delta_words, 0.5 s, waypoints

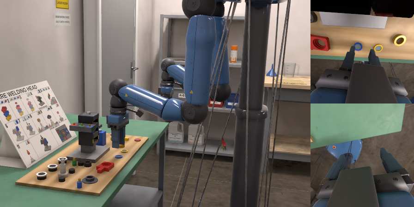R 70 425 1848, 0 100 0, 24 0 97, 94. L -136 468 1411, 0 100 0, 35 0 94, 39. Base. Camera 1395, 1 21 98, 100 -3 0

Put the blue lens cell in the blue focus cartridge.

R right 1 down 1 tipaway 0 L right 2 down 24 near 18 tipaway 0 B500501500
